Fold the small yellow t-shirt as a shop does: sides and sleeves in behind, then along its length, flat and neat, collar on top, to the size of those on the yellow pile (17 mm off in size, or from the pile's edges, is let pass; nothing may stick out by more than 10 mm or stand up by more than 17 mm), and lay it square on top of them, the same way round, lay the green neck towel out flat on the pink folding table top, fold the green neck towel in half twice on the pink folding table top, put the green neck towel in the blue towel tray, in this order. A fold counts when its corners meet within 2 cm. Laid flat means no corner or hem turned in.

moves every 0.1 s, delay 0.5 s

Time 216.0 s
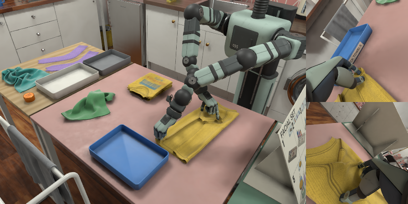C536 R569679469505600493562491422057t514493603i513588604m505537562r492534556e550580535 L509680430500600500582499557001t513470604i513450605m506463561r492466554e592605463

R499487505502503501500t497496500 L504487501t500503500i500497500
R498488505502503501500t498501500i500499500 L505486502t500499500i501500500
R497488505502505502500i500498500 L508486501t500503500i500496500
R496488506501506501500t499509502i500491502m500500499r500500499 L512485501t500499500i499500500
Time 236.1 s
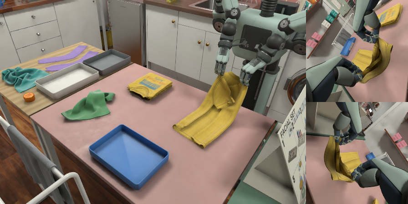C536 R584639498500600499461499408000t513543601i519546604m504548604r490543602e581537565 L605639476499600500592500538000t513463602i517452605m503453604r490457602e678550462

hold
hold
hold
hold
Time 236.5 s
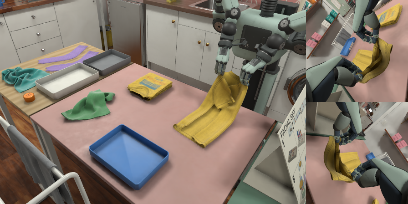C536 R584639497500600500461500408000t513543601i519546604m504548604r490543602e581538565 L605639476500600500592500538000t513463602i517452605m503453604r490457602e678550462

R498500498e493503497 L498500498
R495501495e487506495 L495500496
R493501493501500500500e486507495 L493501494500499499500
R493501493e487507495 L493501493
R493501493e490506495 L493501492
R493501492500500500500 L492501492
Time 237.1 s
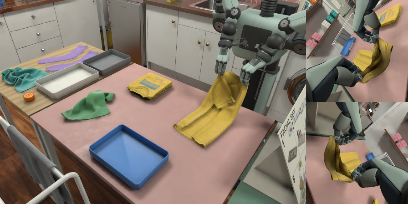C536 R584639497500600500461500408000t513543601i519546604m504548604r490543602e580538565 L605639476500600500592500538000t513463602i517452605m503453604r490457602e678550462

R492501492 L491501491501500499500
R491501491501500499500 L491500491e495507493
R490500490 L490500491500500499500
R490500490501500500500 L490501490500500499500
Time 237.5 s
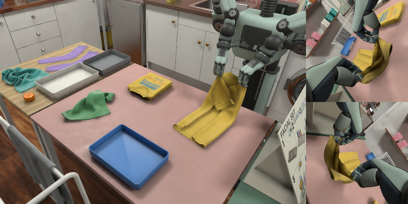C536 R581639494500600501461501408000t513543601i519546604m504548604r490543602e575541563 L601639473501600500592499539000t513463602i517452605m503453604r490457602e676552460

R490500490501500500500 L490501490500500499500
R489501490501500499500 L489500490500500499500
R489500489502500499500 L488500489501500498500
R488500489 L487500489501500498500
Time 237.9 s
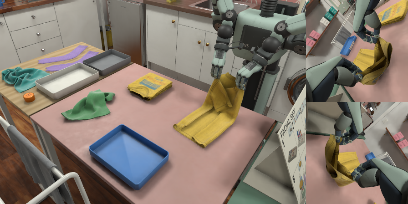C536 R577640490501600502461502408000t513543601i519546604m504548604r490543602e572543560 L597640468502600501592498539000t513463602i517452605m503453604r490457602e674554458

R487500489502500500500 L487500489501500498500
R488500489502500499500 L488500489
R488501488502500499500 L488500489500500498500
R487501488502500499500 L487500488501500498500
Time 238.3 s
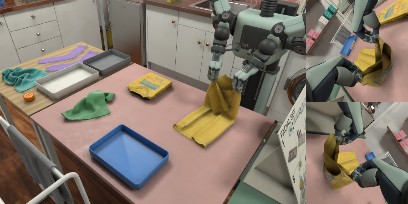C536 R572640485502600504461504408000t513543601i519546604m504548604r490543602e569545558 L593640463504600502592496539000t513463602i517452605m503453604r490457602e671556457

R487502488502500499500 L487502488501500498500
R487503488502500499500 L487503489501500497500
R487503488503500499500 L487504489501500497500
R487504488503501499500 L487504488501500497500
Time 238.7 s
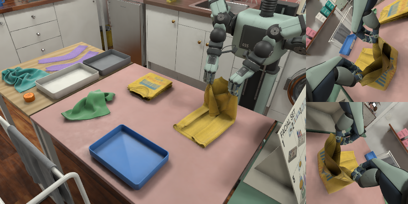C536 R566641479503600507462508408000t513543601i519546604m504548604r490543602e568548554 L587641458507600503592492539000t513463602i517452605m503453604r490457602e666557457

R488505488503500499500 L487505488501500497500
R488505489503500499500 L487505489501500498500
R488506489502500499500 L488506489501500498500
R488507489502500499500 L488506489501500497500
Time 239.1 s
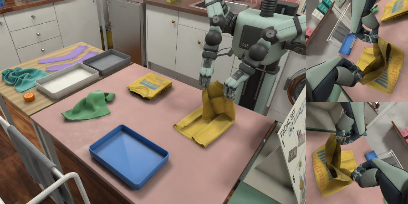C536 R561642474504599510462511408000t513543601i519546604m504548604r490543602e566551551 L582642453511599505592488538000t513463602i517452605m503453604r490457602e661559457

R489508490503500499500 L488507490501500497500
R489508490503500499500 L489509490501500498500
R490509490502500499500 L490509491501500498500
R490510490502500499500 L490509491500500497500
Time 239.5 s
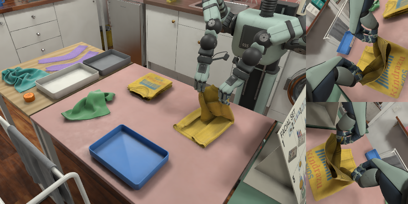C536 R555644469506599515462517409000t513543600i519546604m504548604r490543602e566555545 L576644447515599507591484538000t513463602i517452605m503453604r490457602e654561457

R490510492502500499500 L491510492501500497500
R491510493502500499500 L491510492501500498500
R493510493502500499500 L492510493501500498500
R493510493502500499500 L493510494501499498500
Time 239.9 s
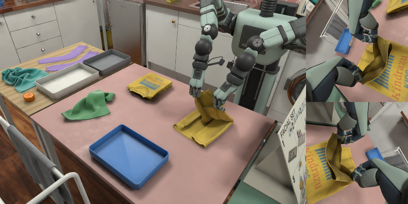C536 R549648463508598520462521410000t513543600i519546604m504548604r490543602e565562538 L570648441519598509590479537000t513463602i517452605m503453604r490457602e645567458

R494510494503500500500 L494510494501500498500
R494510495503501500500 L494510494500500498500
R494510495502501499500 L494511495500500498500
R494510496502500499500 L495510496501500497500
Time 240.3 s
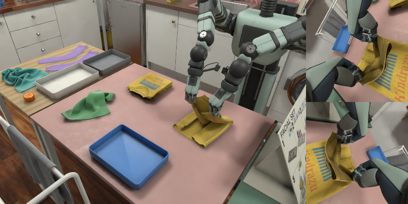C536 R546652459510597523463525411000t513543600i519546604m504548604r490543602e564568534 L566652438523597510589475537000t513463602i517452605m503453604r490457602e640571459

R495510496 L495509496
R497509496501500499500 L496509497501500498500
R497508497502500499500 L498509497
R497507498 L498507498500500499500
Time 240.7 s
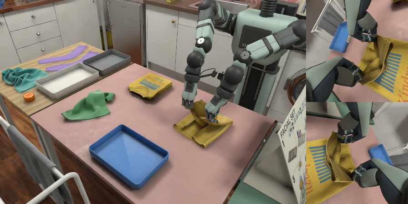C536 R542658456511596527463530412000t513543600i519546604m504548604r490543602e565576528 L563657434527596511588471537000t513463602i517452605m503453604r490457602e633578461

R499504500 L499504499
R500501501500500500500 L500501501
hold
hold
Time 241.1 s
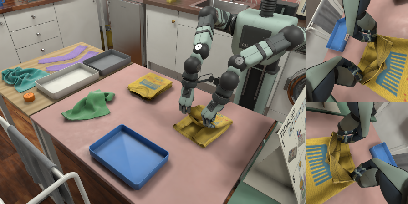C536 R540662454512595530463532413000t513543600i519546604m504548604r490543602e565582526 L561662432530594513587467536000t513463602i517452605m503453604r490457602e629583462

R501499502
hold
L502499501
hold
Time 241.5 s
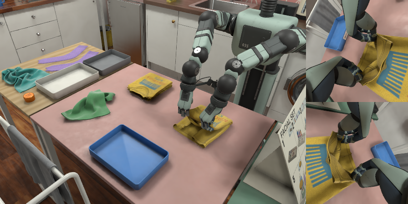C536 R539664453513594531463534413000t513543600i519546604m504548604r490543602e566585524 L560664432531594513587466536000t513463602i517452605m503453604r490457602e627586463

hold
hold
R499502500501500500500 L500502500500500499500
R497505498 L498506498501500499500
R496508497501500499500 L497508496501500499500
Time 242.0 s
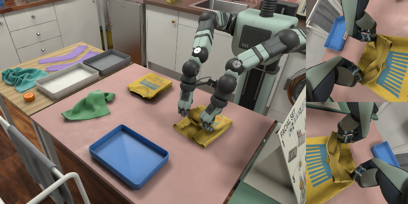C536 R539664453513594531464534413000t513543600i519546604m504548604r490543602e566585524 L560664432531594513587466536000t513463602i517452605m503453604r490457602e627585463

R496510497502500499500 L496509496500500498500
R496511497 L496510497501500498500
R496511497501500499500 L497511497501500498500
R496511498502501499500 L498511497500499498500
R498510498 L498510498
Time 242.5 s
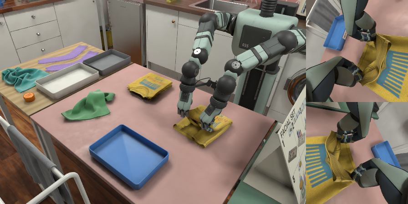C536 R538665452513594532464535414000t513543600i519546604m504548604r490543602e567590522 L559666431532594514587465536000t513463602i517452605m503453604r490457602e624589464

R500507499501500500500e502535501 L498509499501500499500
R502505502502500500500e497526505 L499507501e496535510
R504503504e496513503 L501504503500500499500
Re499504501
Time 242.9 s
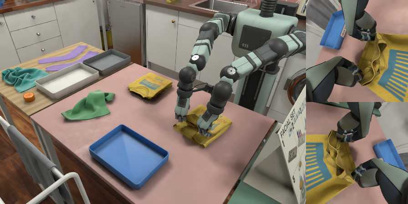C536 R536670450515593535464538415000t513543600i519546604m504548604r490543602e569603519 L557670428535592515585462536000t513463602i517452605m503453604r490457602e619600468

R503498504
hold
R502498504
hold
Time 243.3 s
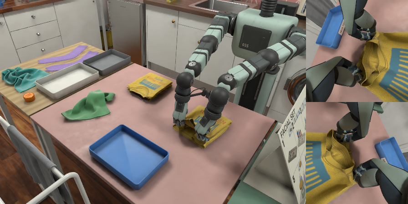C536 R535674448516592537465540415000t513543600i519546604m504548604r490543602e568614520 L555674427536592516585461534000t513463602i517452605m503453604r490457602e618611471

hold
hold
hold
hold
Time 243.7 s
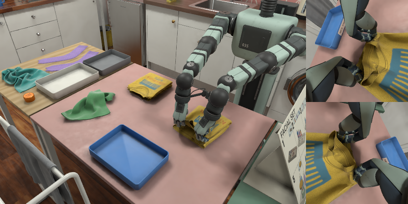C536 R535674449516592537465540415000t513543600i519546604m504548604r490543602e568613520 L555674427536592516585460534000t513463602i517452605m503453604r490457602e618612471

hold
R501499503499501502500 L503499501498499501500
R500499503496501503500 L504499500497499503500e502483494
R500498504494500504500 L505499499496499505500e507475488
R501498503493500504500 L504498500496500506500e510478485
R500499501493500504500 L503499499496500507500
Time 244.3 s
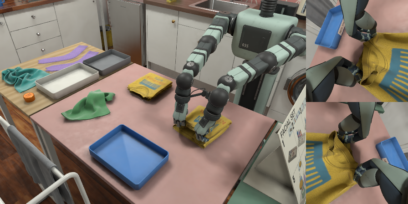C536 R535674448516592536465540415000t513543600i519546604m504548604r490543602e568613520 L555674427536592517585460534000t513463602i517452605m503453604r490457602e618612471

R498499500493500503500 L502499498496500507500
R498500500494500503500 L501499498497500507500
R499500501495501502500 L501499500498500505500
R501499501497500501500 L501499500499500503500
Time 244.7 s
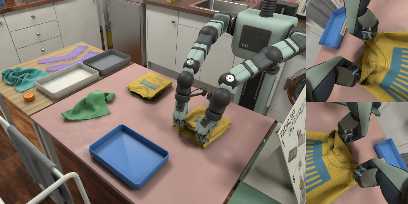C536 R535674448513595530464532413000t513543600i519546604m504548604r490543602e567601520 L555675426530594514587467536000t513463602i517452605m503453604r490457602e619605468

L501499501
hold
hold
hold
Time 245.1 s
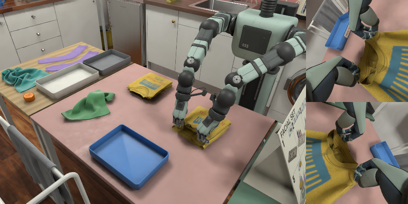C536 R533675448508598520462521410000t513543600i519546604m504548604r490543602e567593521 L555675425520598508590478538000t513462602i517452605m503453604r490457602e627597460

hold
R501499502
R501499503
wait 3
R501499501t502508496i498491496m500495498 Lt502486494i500513495r500499500
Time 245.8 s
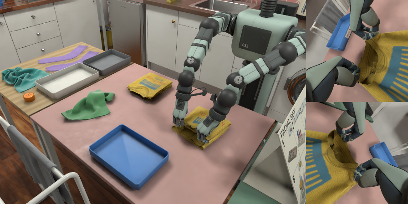C536 R534674447508598519462520410000t513543600i519546604m504548604r490543602e567592521 L555675425519598508590479538000t513462602i517452605m503453604r490457602e627596460

R501499501499500500500t501500500i499496498m500498499r500503500 L501499502t501495498i500507497m500501500r500497500
R501499500499500501500t500488503i499502500m500502500r500507500 L500499502499500501500t500506501i500500499m500497501r500493500
R500499500498500501500t500486504i500502501m500502501 L500499501499500502500t499508502i500499500
Rt500482504i500505501m500506501r500508500 L500499500t499513502i500495500m500494501r500492500
R500499500498500501500t500491502i500503501m500503501r500503500 L500499500499500502500t500507502i500497501m500498501r500497500
R500499500498500501500t500493500i500505500m500505500r500505500 L500499501499500502500t500506500i500495500m500496500r500495500
R500498500498500501500t500499500i500501500m500501500r500501500 L500499500499500502500t500501500i500499500m500499500r500499500
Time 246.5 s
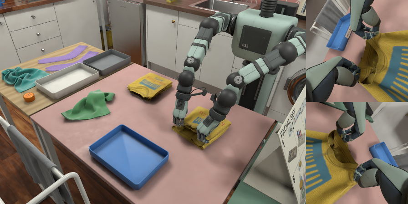C536 R534675448508598518462520410000t513542601i518547605m503548604r490545602e567592521 L555675425519598508590479538000t513463603i518452605m503453604r490456602e627596460

R499498500497500501500t500497500i500504500m500503500r500504500 L499499500499500503500t500503500i500496500m500496500r500496500
R498499499497500501500t500499500i500502500m500501500r500501500 L499499500499500503500t500501500i500499500m500499500r500499500
R497499498497500501500t500498500i500503500m500502500r500503500 L498498498499500504500t500503500i500497500m500497500r500497500
R496498497496500502500i500501500m500501500r500501500 L497497495498500505500t500501500i500499500m500499500r500499500
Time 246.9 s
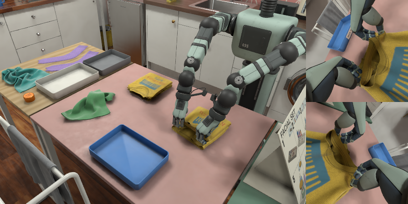C536 R533675447507598516462517409012t513527605i518551605m503552605r490552602e567591522 L554675424517598507591482538012t512473605i518449605m503448605r490448602e628596459

R494496496494500503500t500498500i500501500m500502500r500502500 L497497493497500505500t500502500i500498500m500498500r500498500
R493495496493500503500i500501500m500501500r500501500 L496496493497500506500
R494494497494500502500 L497495494498500506500
R495493498494500502500 L498493496498500506500
